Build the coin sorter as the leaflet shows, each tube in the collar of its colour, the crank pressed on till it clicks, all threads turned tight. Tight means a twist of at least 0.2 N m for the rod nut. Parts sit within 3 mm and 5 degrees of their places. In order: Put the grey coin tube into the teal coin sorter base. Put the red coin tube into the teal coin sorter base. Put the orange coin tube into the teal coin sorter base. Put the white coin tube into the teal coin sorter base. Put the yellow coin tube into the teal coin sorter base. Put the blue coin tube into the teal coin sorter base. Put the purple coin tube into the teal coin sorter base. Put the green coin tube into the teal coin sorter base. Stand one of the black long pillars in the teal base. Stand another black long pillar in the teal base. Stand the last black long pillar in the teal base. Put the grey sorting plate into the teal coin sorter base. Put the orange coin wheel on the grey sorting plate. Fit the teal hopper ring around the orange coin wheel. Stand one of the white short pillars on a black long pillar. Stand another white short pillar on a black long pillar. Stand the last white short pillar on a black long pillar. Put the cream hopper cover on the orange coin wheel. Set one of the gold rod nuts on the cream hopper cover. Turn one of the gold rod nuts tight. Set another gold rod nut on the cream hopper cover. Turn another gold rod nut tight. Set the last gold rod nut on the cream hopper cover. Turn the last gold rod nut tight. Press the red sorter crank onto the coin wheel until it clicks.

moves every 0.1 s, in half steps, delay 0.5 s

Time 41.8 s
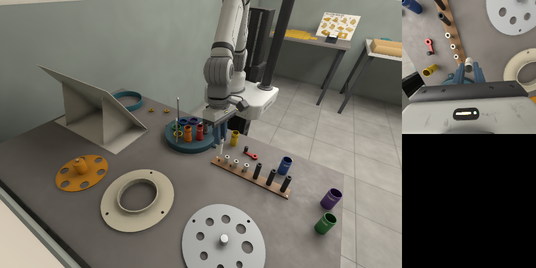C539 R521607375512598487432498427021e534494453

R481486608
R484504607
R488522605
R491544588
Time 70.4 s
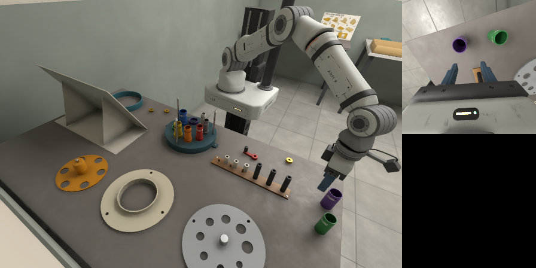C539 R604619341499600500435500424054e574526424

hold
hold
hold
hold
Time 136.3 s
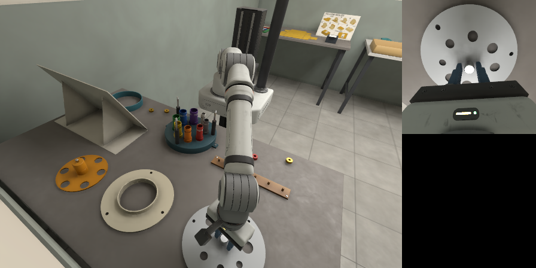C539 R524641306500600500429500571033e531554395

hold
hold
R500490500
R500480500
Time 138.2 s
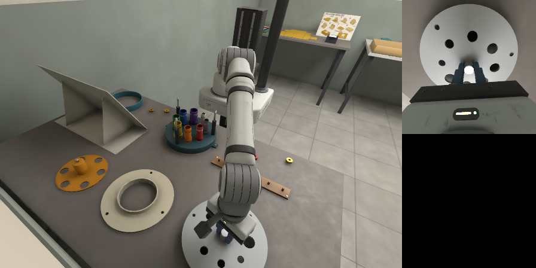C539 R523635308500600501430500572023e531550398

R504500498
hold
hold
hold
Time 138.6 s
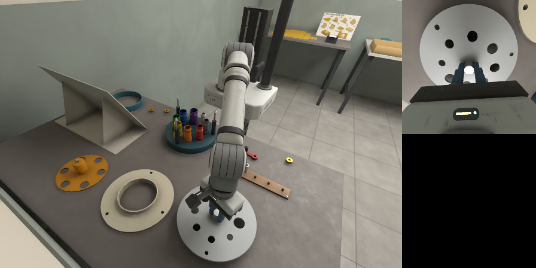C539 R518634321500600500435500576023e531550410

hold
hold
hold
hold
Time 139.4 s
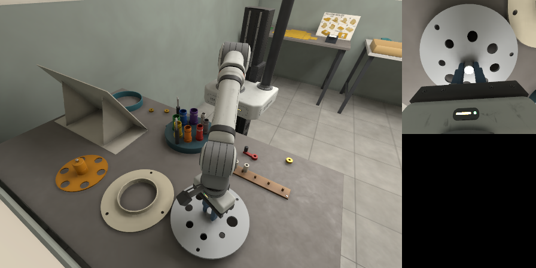C539 R515634322500600500437500577023e530550410

R495414532500484500500
R490412555500474500500
R487422572500466500500
R485438578500464500500
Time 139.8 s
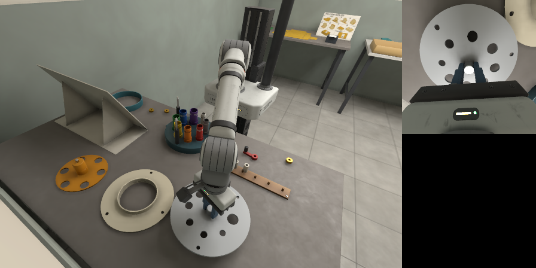C539 R515630322500600500437500577023e530549411

R486454581503462499500
R486462581503462499500
R486470581500462500500
R487472579500462500500
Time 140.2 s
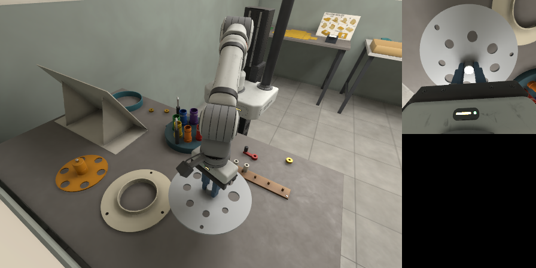C539 R513613330500600500427500568023e530534417

R484472579500462500500
R484474579502462501500
R485476578502462501500
R487474579500462500500
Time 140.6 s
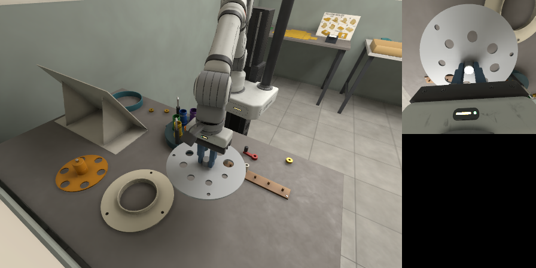C539 R510604346500600500411500545023e529515430

R485474578500462500500
R484472579500462500500
R484474579503462499500
R485474578503462499500
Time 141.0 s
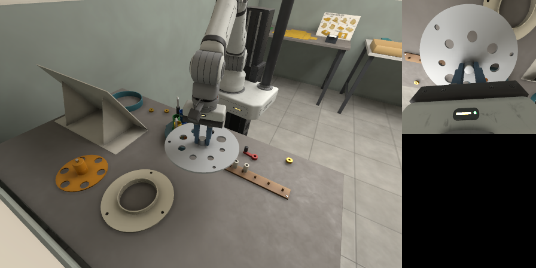C539 R506599363500600500402500518023e529502443

R485476578500462500500
R487476579500462500500
R487480579500462500500
R485484578502462501500
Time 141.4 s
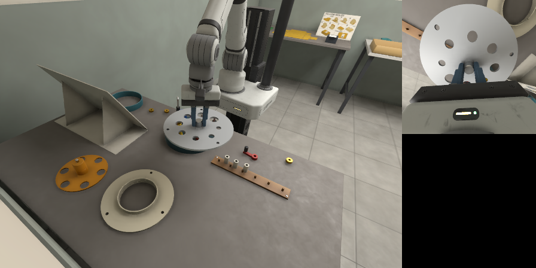C539 R503595377499600499400499494023e530493457

R485492578502462501500
R485498578500462500500
R487510574500464500500
R489522568501468498500
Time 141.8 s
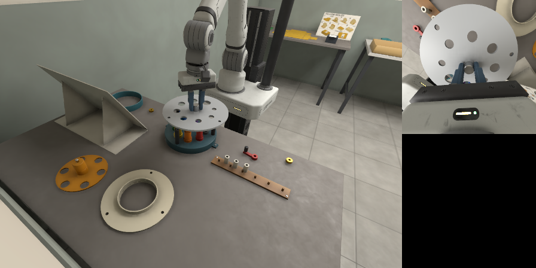C539 R500589396500600499407499462023e532487470

R491536549501476498500
R493544531502486501500
R498538515502492501500
R500526504
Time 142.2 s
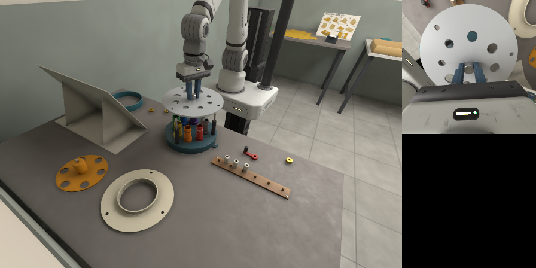C539 R497589412500600499421499438023e535483482

R499512502
R500502500
hold
hold
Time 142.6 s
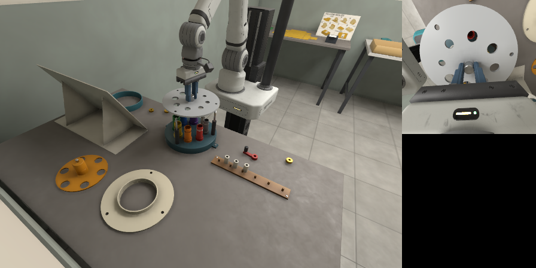C539 R495597421500600500432499427023e535482486

R500498500
R500502500
R500508500499502502500
R500510500
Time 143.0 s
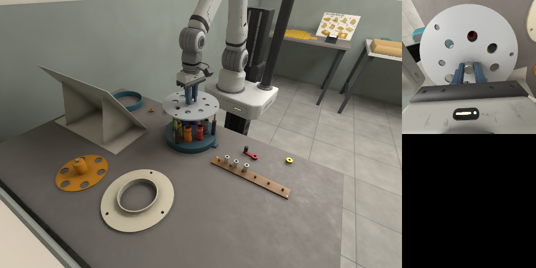C539 R495600421500600500432500426023e533482484

R500508500
R500506500
R500508500
R502508501
R502508501
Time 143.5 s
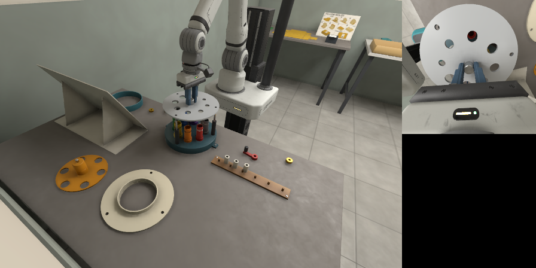C539 R495600421499600499432499427023e533482483

R500506500
R500506500
R500506500
R500506500
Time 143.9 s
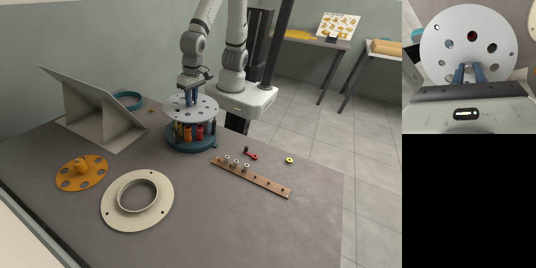C539 R495603421499600499432499427023e532483482

R500506500
hold
hold
hold
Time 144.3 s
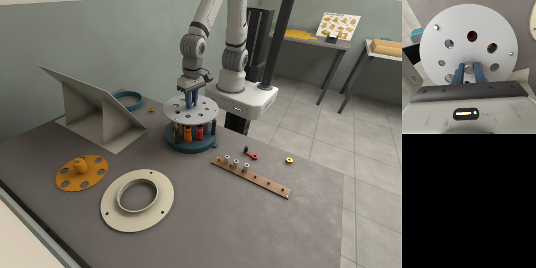C539 R495604421499600499432499427023e532483481

R499508502
R499518502
R500526500
R502528501
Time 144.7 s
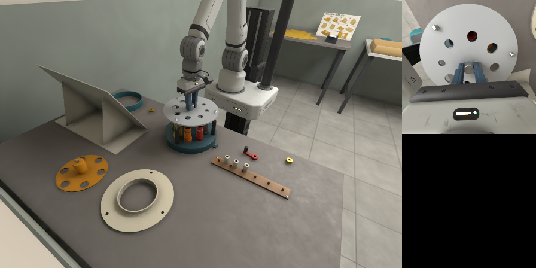C539 R495606421499600499432499427023e531484480

R502526501
R500520500
R500512500
R500508500
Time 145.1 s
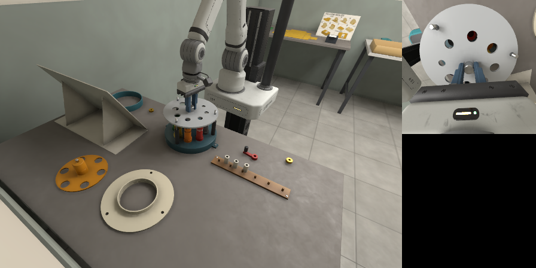C539 R495609421499600499432499427023e530484479

R500504500
hold
hold
R500498500
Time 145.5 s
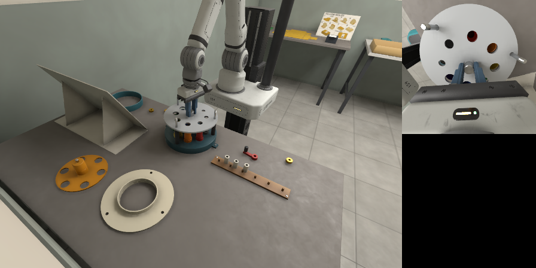C539 R495614421499600499432499427023e528486475

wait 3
R500500500500500500510
R500500500500500500507
hold
hold
R500494500
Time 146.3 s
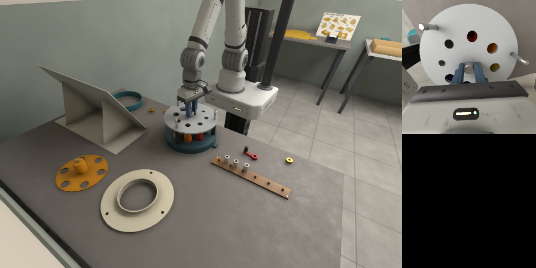C539 R495615421499600499432499427023e528486474

R500480500
R496462500
R485442498500504500500
R468426495500510500525
